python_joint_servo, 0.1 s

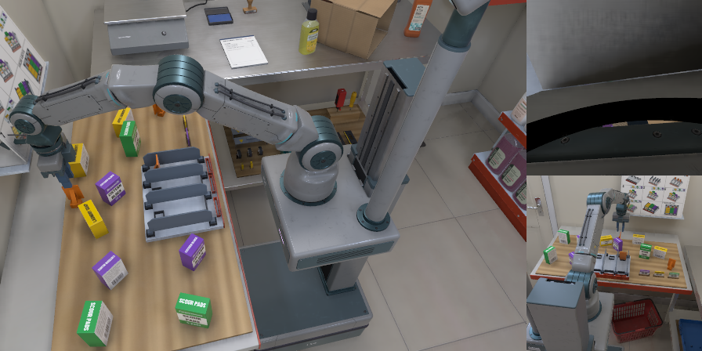R joints 2 51 -14 62 12 68 -14, 706 -104 109, 0 0 -100, -4 -100 0, 24. Torso joints 532. Base. Camera 379 640 918, -18 -62 -77, -97 23 4
arm.servo_j([0.033, 0.897, -0.253, 1.088, 0.213, 1.182, -0.238])
arm.gripper.move(0.024)
torso.move(0.532)
base.move(0.000, 0.000, 0.000)

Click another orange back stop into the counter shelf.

arm.servo_j([0.033, 0.907, -0.253, 1.118, 0.218, 1.144, -0.228])
